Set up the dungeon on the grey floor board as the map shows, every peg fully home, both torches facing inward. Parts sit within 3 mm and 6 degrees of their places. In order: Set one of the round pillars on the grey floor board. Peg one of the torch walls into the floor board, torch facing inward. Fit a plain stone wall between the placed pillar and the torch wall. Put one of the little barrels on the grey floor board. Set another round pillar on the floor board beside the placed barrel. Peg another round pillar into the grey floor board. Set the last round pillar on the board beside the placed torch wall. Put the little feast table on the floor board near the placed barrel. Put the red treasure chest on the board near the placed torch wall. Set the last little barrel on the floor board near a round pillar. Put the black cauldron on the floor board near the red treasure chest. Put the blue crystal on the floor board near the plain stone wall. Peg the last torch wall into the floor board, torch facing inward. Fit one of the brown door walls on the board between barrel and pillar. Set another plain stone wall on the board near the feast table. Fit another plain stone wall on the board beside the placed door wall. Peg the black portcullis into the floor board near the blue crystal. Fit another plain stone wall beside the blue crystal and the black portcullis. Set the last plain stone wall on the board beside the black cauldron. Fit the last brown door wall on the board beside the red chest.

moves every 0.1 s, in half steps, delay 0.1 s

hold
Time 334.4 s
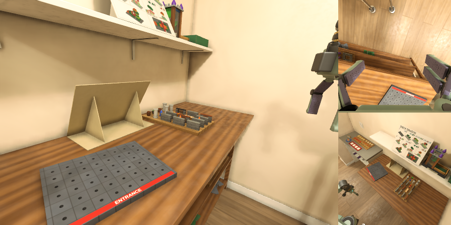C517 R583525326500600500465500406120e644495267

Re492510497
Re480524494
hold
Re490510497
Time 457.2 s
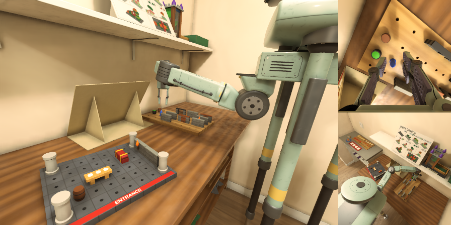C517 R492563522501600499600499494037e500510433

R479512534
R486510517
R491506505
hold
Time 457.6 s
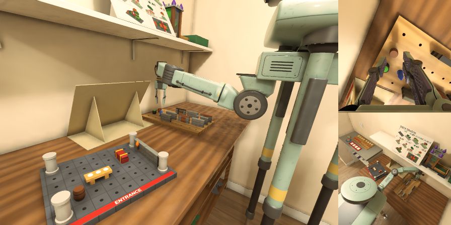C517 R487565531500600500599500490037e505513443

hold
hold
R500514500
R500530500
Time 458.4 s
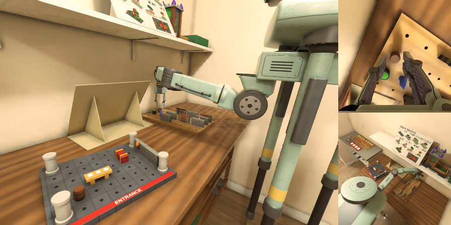C517 R487574531500600500599500490037e503517443

R500524500
R500514500
R500506500
hold
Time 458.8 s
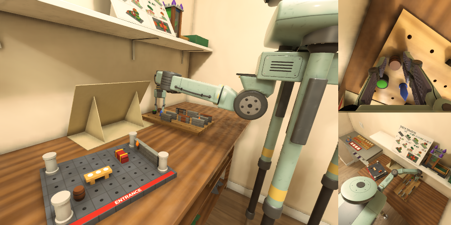C517 R487580532500600500599500490037e503520442

hold
R500500500500500500463
hold
hold
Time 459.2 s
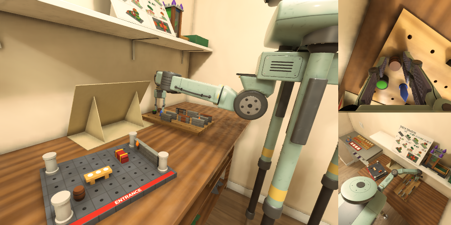C517 R487581532500600500599500490035e503520442

hold
hold
hold
hold
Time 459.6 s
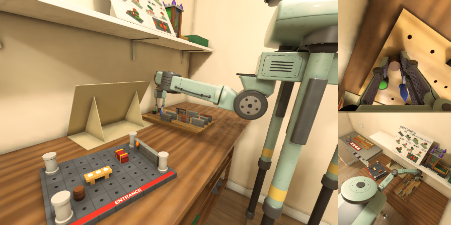C517 R487581532500600500599500490024e503520442

hold
hold
hold
R500484500
R502468498500502500500
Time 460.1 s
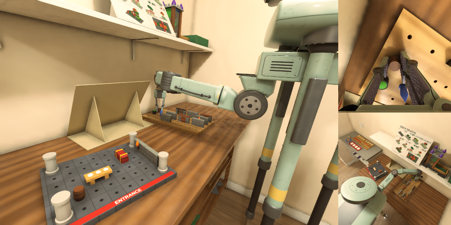C517 R487581532500600500599500490024e503520442

R513448491500504500500
R526436482500506500500
R542432462500508500500
R554438441498510498500
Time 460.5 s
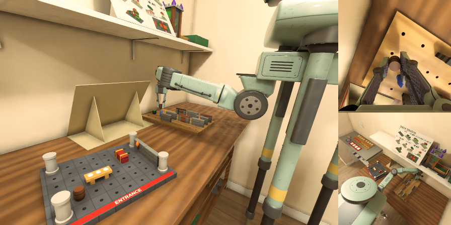C517 R490570530499600501599501487024e502514440

R554452421498510498500
R545468408498510498500
R535484399498512498500
R524494394498512498500
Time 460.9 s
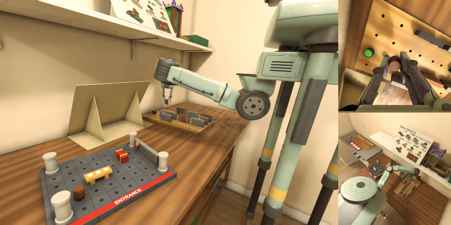C517 R500560513499600501598501479024e496506423

R512500389498512498500
R502500390498510498500e486508394
R494500389498510498500
R486502390498512498500
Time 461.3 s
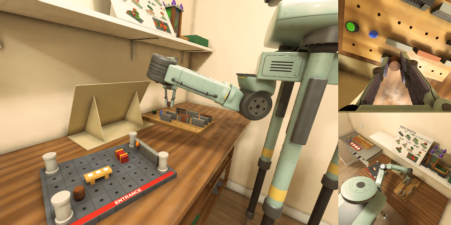C517 R503559489499600501596501471024e492505399

R480502392498512498500
R472500391498512500500
R466500392498512500500
R461502396498510498500
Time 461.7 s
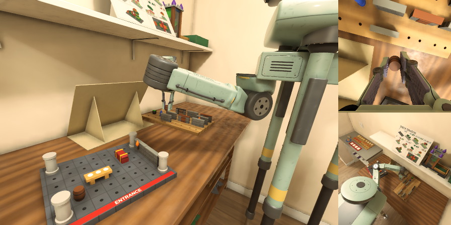C517 R499559466499600501593501462024e493508375

R455500397498510498500
R451500399498512500500
R447500401498512500500
R449500405500510500500e549492424
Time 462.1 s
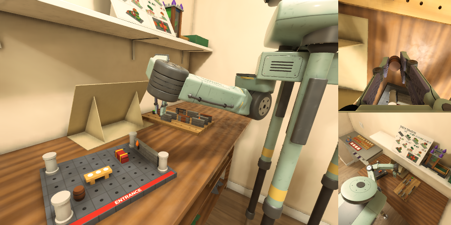C517 R489559443500600500589500455024e500512354

R445502405500510500500e550486432
R442500406498512502500
R440500406498512502500
R440500408500510500500e540498456
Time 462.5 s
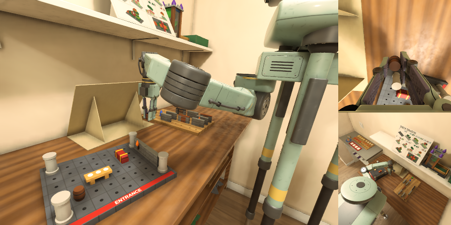C517 R477559422500600500585500447024e510512339

R440500408500510500500e539480465
R438500410498512502500
R436500412498512502500
R436500410500510500500
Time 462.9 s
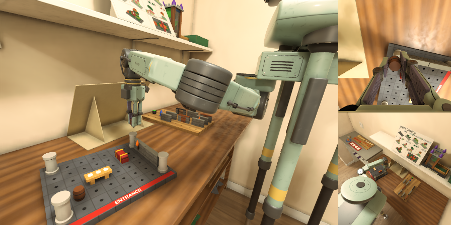C517 R463559402500600500580500440024e517512331

R436500412500510502500
R436500412498512502500
R434500412498512502500
R436500414500512502500
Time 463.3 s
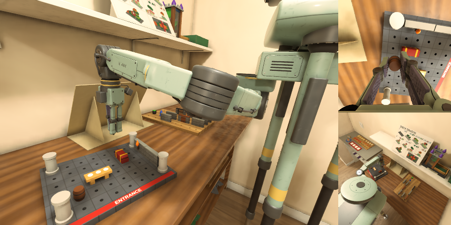C517 R449559382501600500575500433024e520514328

R434502412498512502500
R435504416498510502500
R443506426498508502500
R453508439498508502500
